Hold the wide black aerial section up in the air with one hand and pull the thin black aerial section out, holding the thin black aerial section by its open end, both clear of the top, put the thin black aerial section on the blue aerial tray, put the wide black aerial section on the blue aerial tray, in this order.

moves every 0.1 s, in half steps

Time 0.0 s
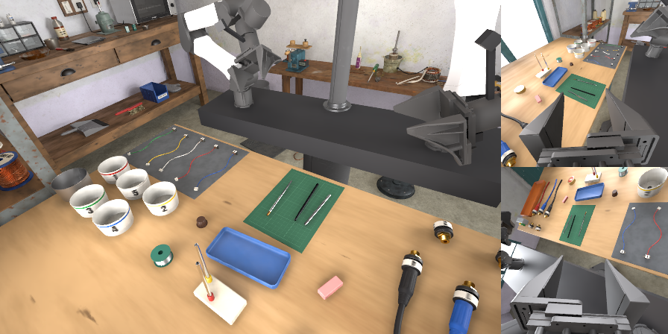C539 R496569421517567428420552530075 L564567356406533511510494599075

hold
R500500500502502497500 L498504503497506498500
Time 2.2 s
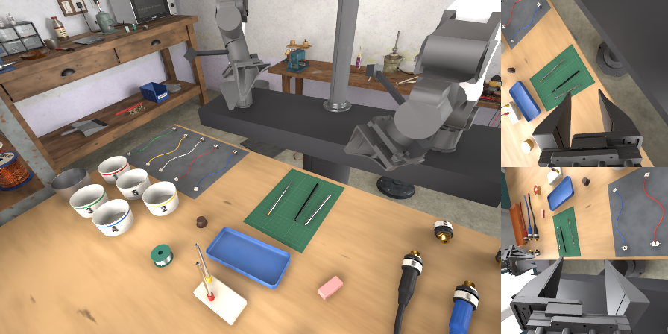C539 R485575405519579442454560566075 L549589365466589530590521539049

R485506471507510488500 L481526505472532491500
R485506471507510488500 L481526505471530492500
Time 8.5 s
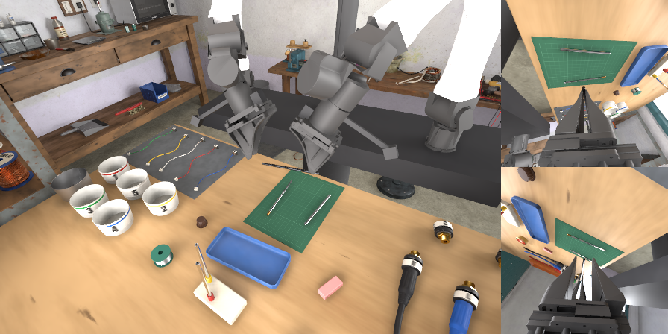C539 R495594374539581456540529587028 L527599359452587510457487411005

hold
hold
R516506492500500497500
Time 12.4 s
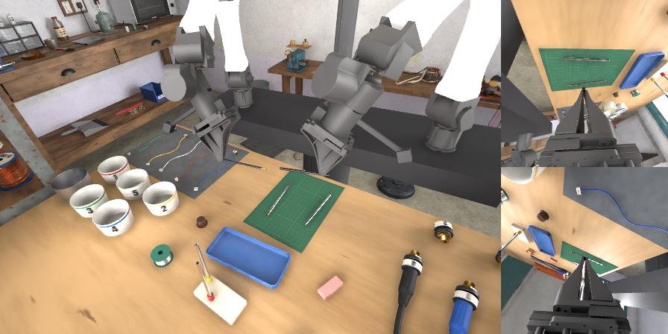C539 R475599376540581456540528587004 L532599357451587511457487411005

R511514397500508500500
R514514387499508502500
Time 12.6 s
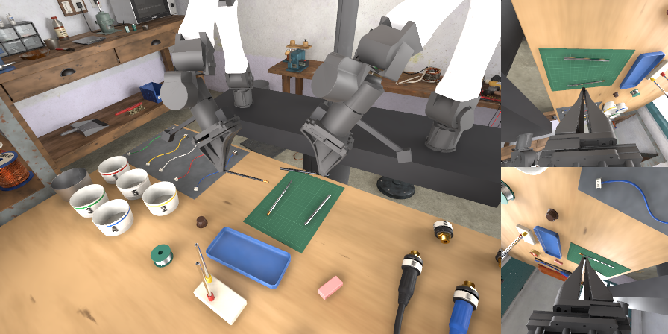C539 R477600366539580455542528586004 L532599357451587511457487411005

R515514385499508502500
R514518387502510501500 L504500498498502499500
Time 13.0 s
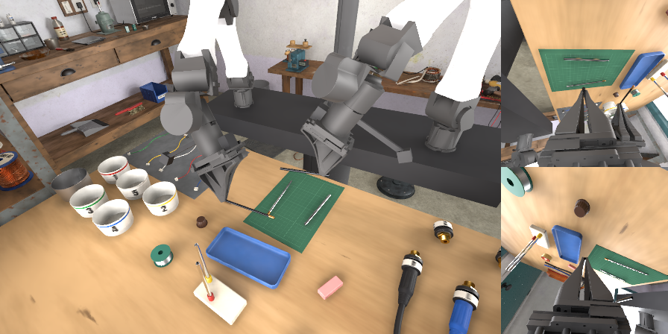C539 R479603345536580453546529584004 L532599357451587511456487411005

R511536410502506501500
R509534429503506500500
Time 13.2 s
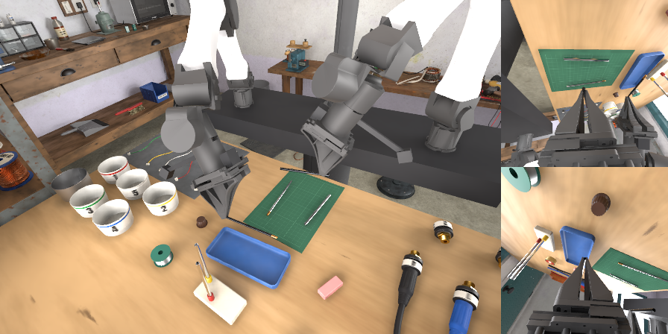C539 R480605338535580452547529583004 L532599357451587511456487411005

R506528449
R502518471
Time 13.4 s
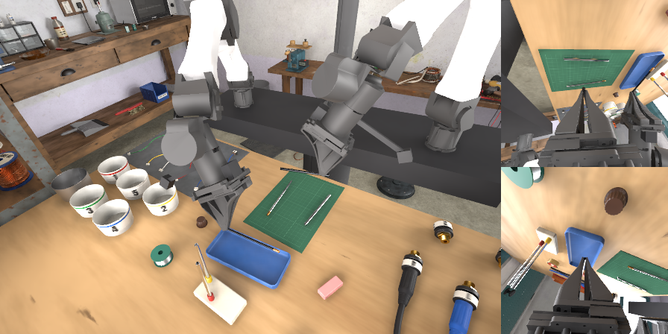C539 R481608332535580452548529583004 L532599357451587511456487411005

R500510490
R501506498502502501500
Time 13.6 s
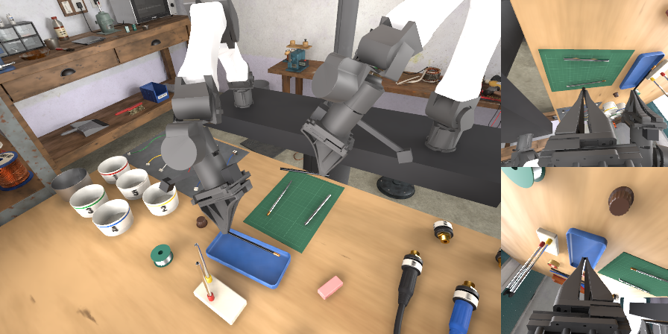C539 R481609331535581452548529583004 L532599357451587511456487411005

hold
R499504502
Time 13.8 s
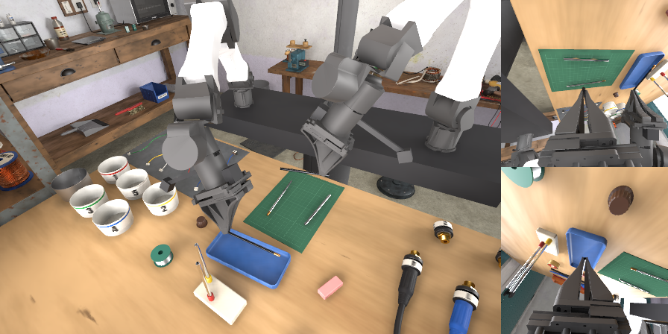C539 R481609331534581452548529583004 L532599357451587511456487411005

R499506502
R500516500
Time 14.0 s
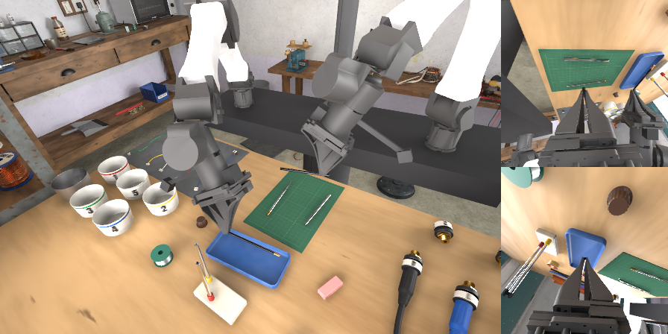C539 R481609331534581452548528583004 L532599357451587511456487411005

R498526499500502500500
R498530499
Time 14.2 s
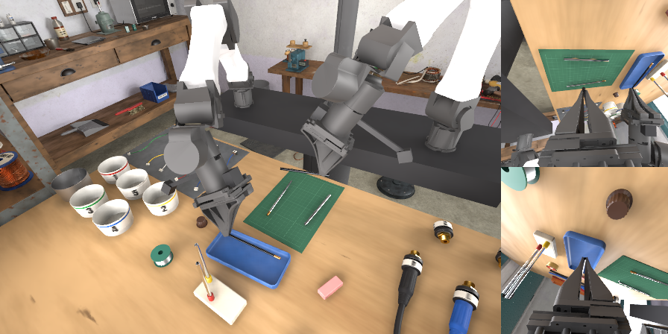C539 R481611331534581452549528583004 L532599357451587511456487411005

R498530499
R498528499
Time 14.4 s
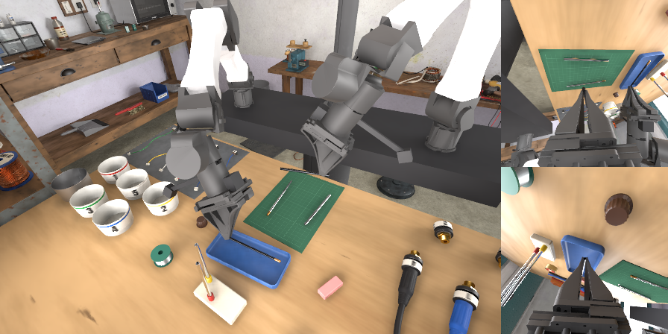C539 R481614331534581452549528583004 L532599357451587511456487411005

R499526502500500500511
hold
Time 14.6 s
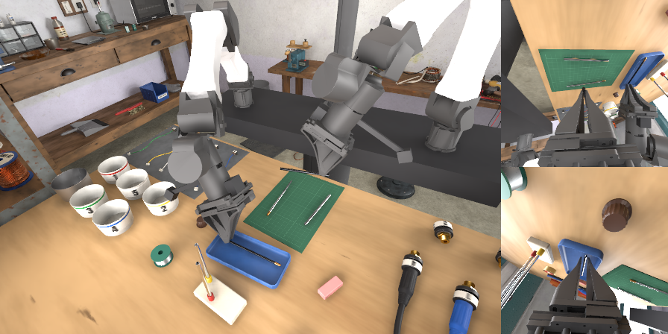C539 R481616331534581452549528583015 L532599357451587511456487411005

R500508500
hold
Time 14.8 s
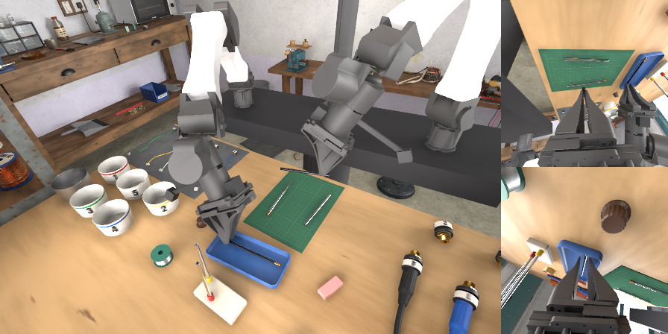C539 R481616331534581452549528583015 L532599357451587511456487411005

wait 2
R499490502
R499474507 L502500497
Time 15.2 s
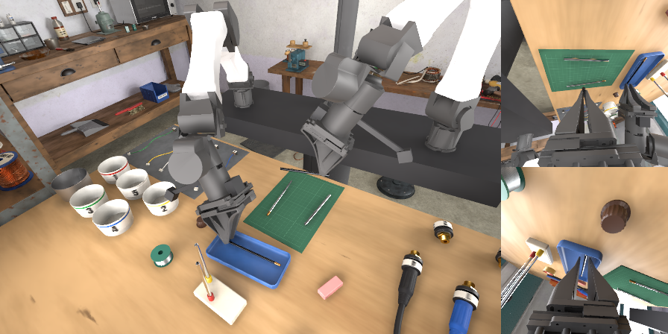C539 R480616332534581452549528583015 L532599357451587511456487411005

R498454519 L492502484
R498442532500500500510 L476506469499502502500
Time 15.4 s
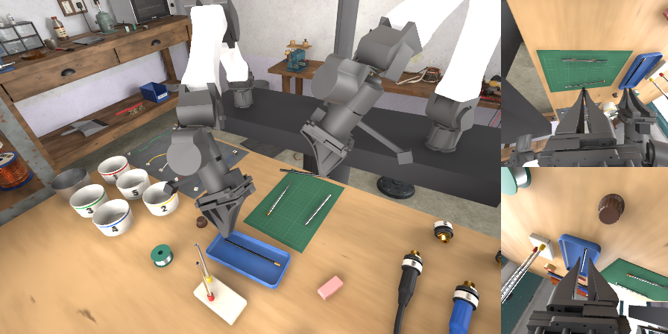C539 R480611333534581452549528582015 L531600355452587511456487411005

R497448556 L456510449498506503500
R494456579500500500510 L440512433496508505500
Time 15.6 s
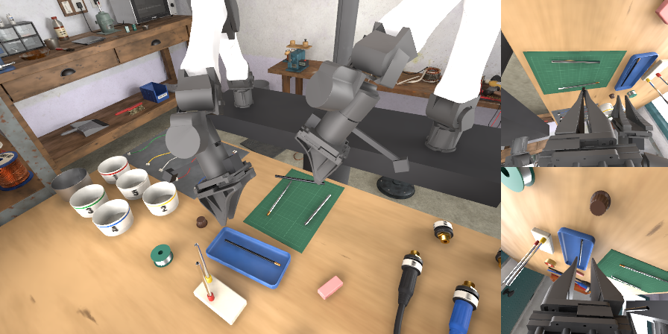C539 R480606339534581452549528582033 L527601350451587511455486412005

R494462596 L432514422495508506500
R494462599498500499508 L430514418497508508500
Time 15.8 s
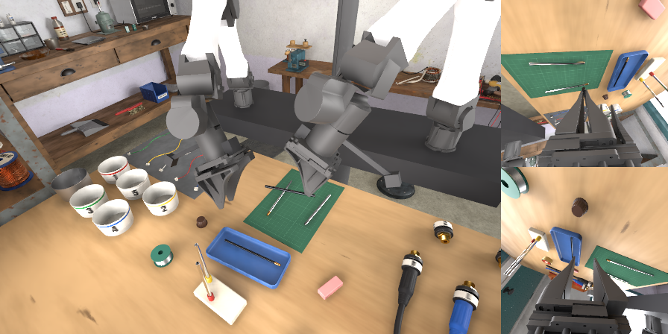C539 R479604346534581452549528582033 L522602345450586511454484413005

R491462599 L429514412497510508500
R490462598497498500504 L426514412497510508500
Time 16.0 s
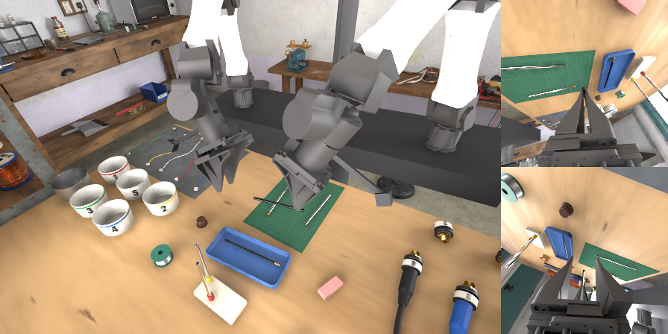C539 R478600358534581452550528582045 L513603335448585511451482415005

R492468582 L431518419497508508500
R495476562 L435524427498508506500
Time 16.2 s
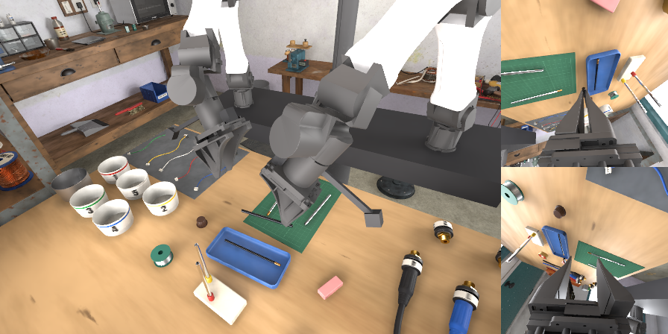C539 R478597364534581451549529582045 L508604329447584511450480415005

R499486537 L439530432498508506500
L445532440496508505500
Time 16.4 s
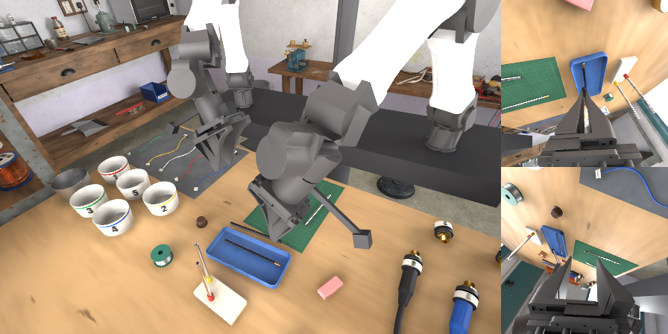C539 R477596368533581451549529582045 L501607321445583512449478417005

R501498506 L457528451
L470522464499504502500
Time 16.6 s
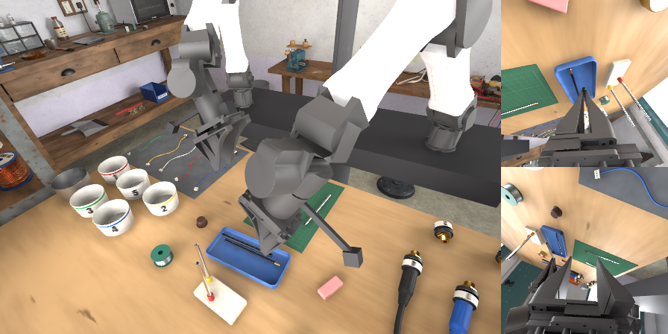C539 R477596368533581451549529582045 L498609317445583511448476418005

L483514479
hold
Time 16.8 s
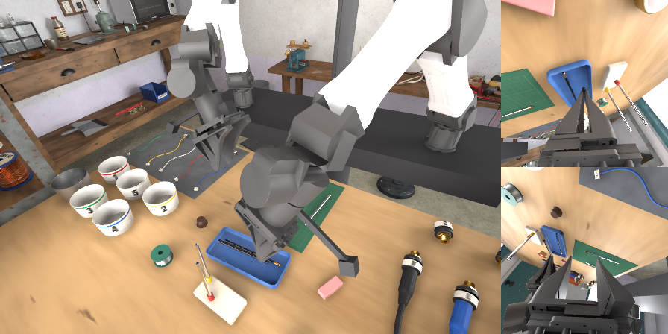C539 R477596368533581451549529582045 L496611315445582511447476418005

hold
L499500502502502501500
hold
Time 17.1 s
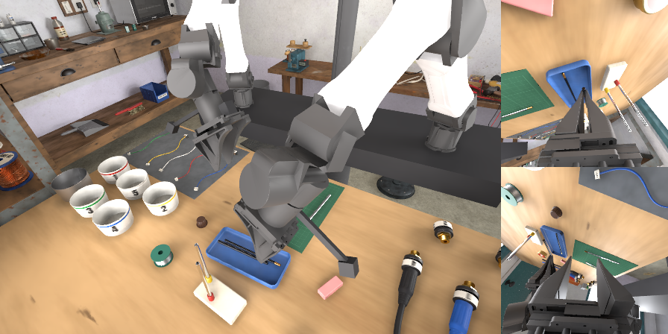C539 R477596368533581451549529582045 L496611315444582512447476418005

L500502503
hold
L500504503
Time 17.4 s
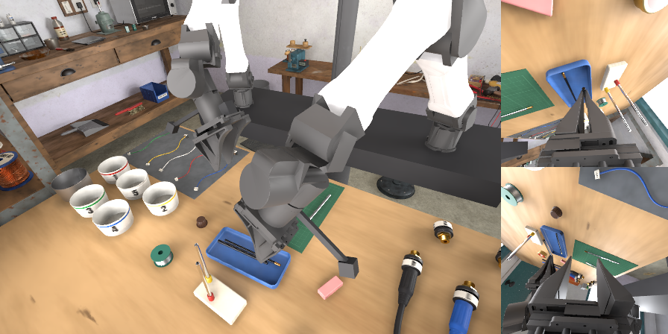C539 R477596368533581451549529582045 L496610315444582512447476418005

L500516500
L501526498
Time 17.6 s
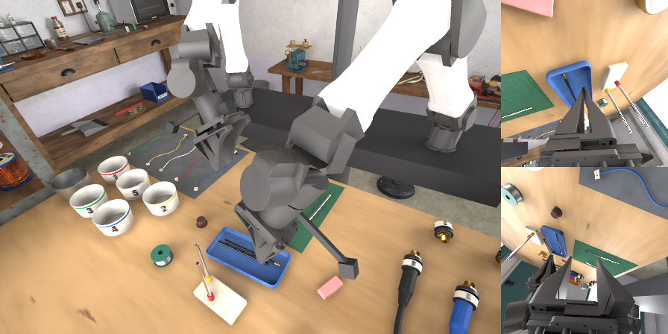C539 R477596368533581451549529582045 L496612314444582512447476418005

L500532500500502503500
L499532502
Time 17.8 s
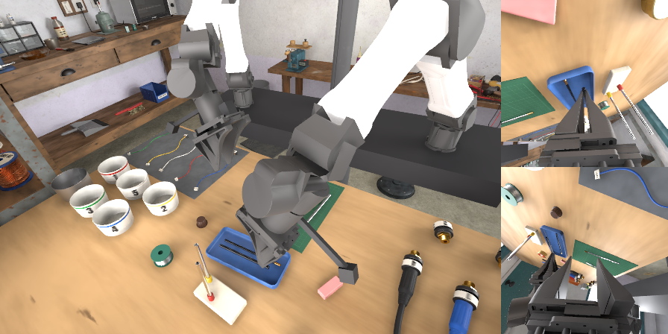C539 R477596368533581451549529582045 L496615315444582512447476418005

L499528502
L500524500500500500510
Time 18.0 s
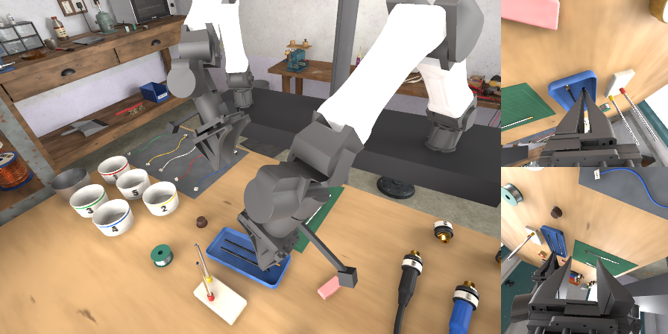C539 R477596368533581451549529582045 L496617315444582512447476418005

L498516499
hold
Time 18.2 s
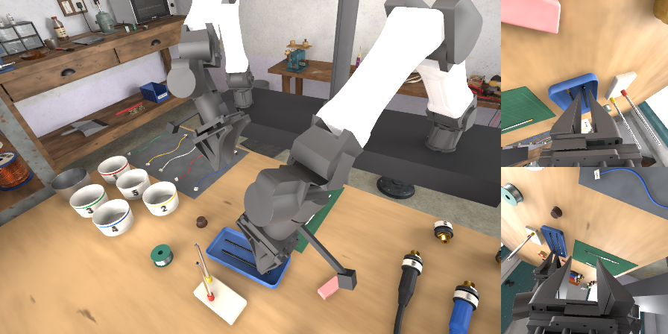C539 R477596368533581451549529582045 L496618315444582512447476418015

hold
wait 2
L500490503
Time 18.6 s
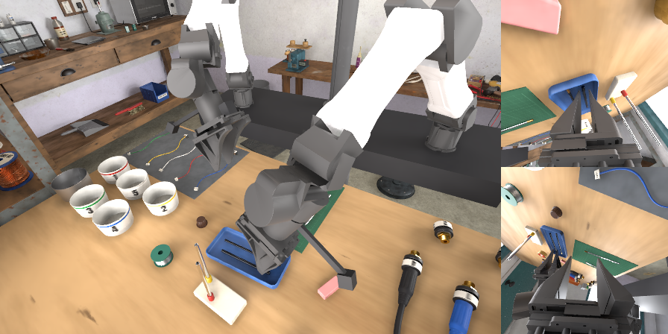C539 R477596368533581451549529582045 L496618315444582512447476418015

L504474505
L514454508
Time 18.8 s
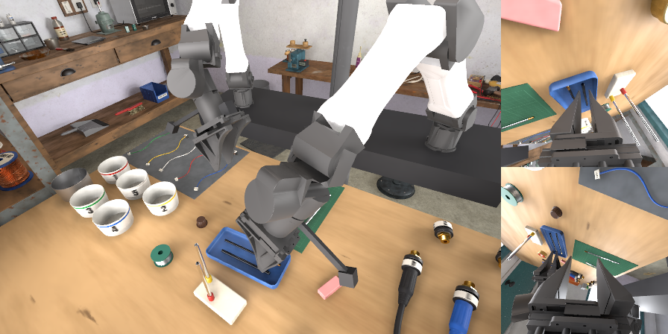C539 R477596368533581451549529582045 L496616315444582512447476418015

L526442512500500500513
L547440521
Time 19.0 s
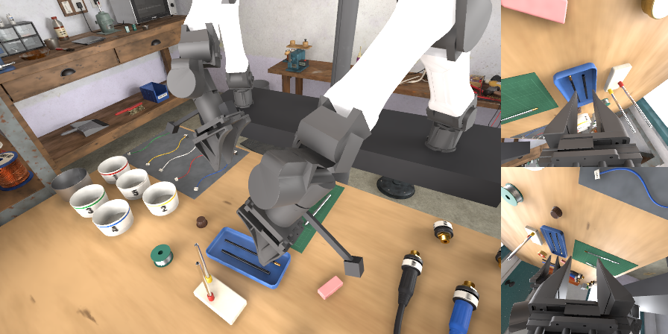C539 R477596368533581451549529582045 L499610316444582512447476418028

L566442526500502500512
L578448530
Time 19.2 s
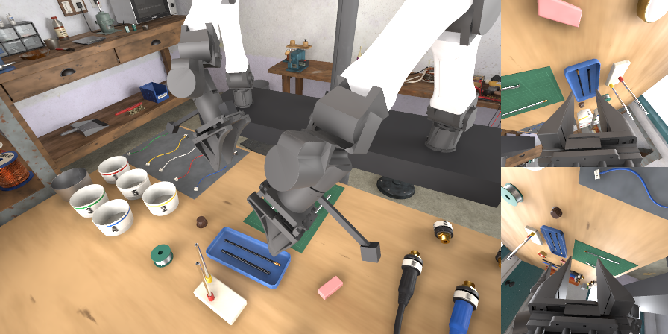C539 R477596368533581451549529582045 L506605318444582512447475419039

L580450531502500501506
L568458527
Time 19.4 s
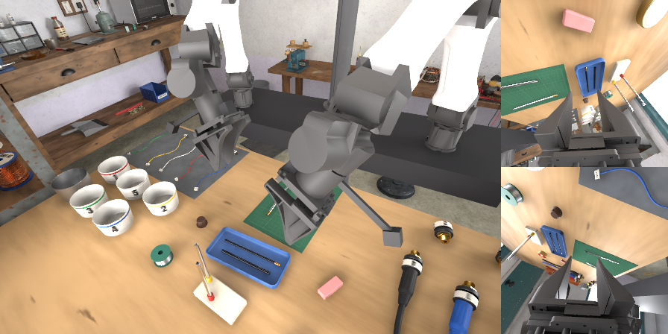C539 R477596368533581451549529582045 L513601321443582512448475418045

L552468520
L530482513
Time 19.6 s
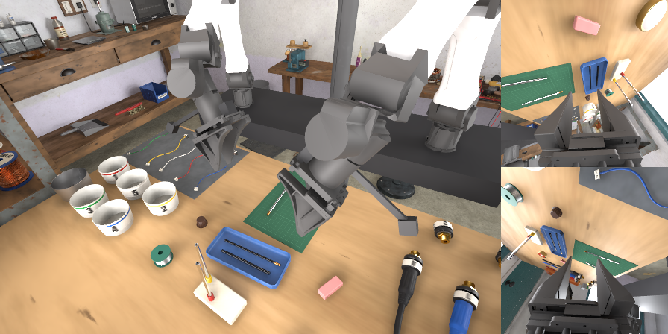C539 R477596368533581451549529582045 L516598322443582512448475418045

L515492509
hold
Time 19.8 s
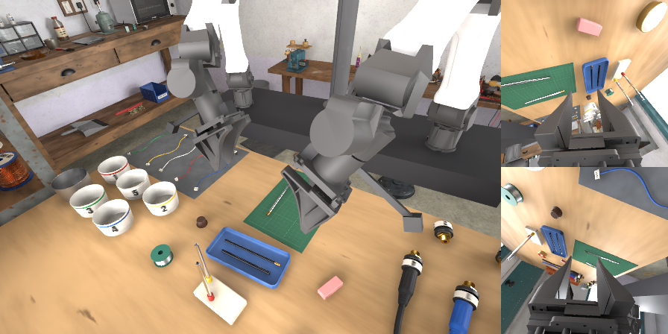C539 R477596368533581451549529582045 L518598323443582512448476418045

hold
hold
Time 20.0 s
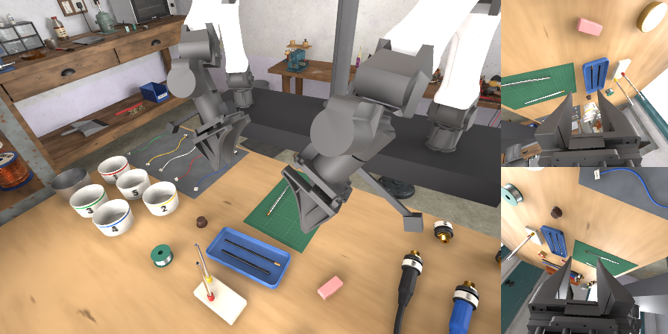C539 R477596368533581451549529582045 L518598323443582512448476418045

hold
hold
